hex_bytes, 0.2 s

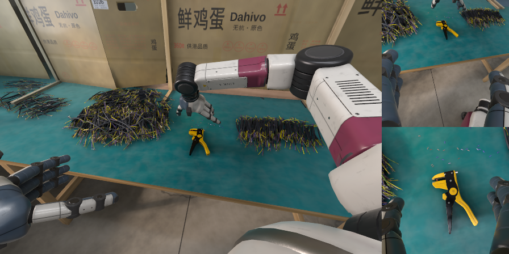R 18 381 589, 12 87 49, 97 0 -24, 125, tips 0 -72 145, 23 70 147, 0 70 147, -23 103 129. L -208 274 185, 45 48 75, 88 -8 -48, 126, tips 0 76 145, 23 -74 147, 0 -74 147, -23 -74 147. Camera 528, 0 60 80, 100 0 0

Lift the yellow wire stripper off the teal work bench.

76F7F099E80080080028E80083F7FF8007C77FD8007C77FD800800800800800800800800800000800800800800800800800800800800800800
